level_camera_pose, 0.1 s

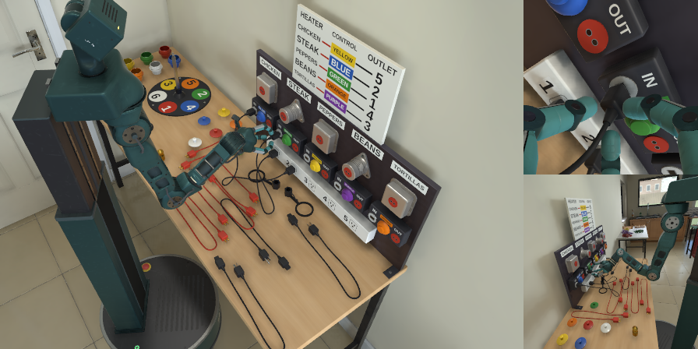R 37 1126 1230, 75 39 54, 66 -46 -59, 28, tips 0 -23 152, 19 11 151, -20 11 151. Base. Camera 1308, 1 73 68, 100 -1 0
R509782557575539554566454441028t500500500i500500500m500500500 B500500500

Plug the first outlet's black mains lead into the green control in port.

R509781558575539554566454441018t500505500i495497501m506496501
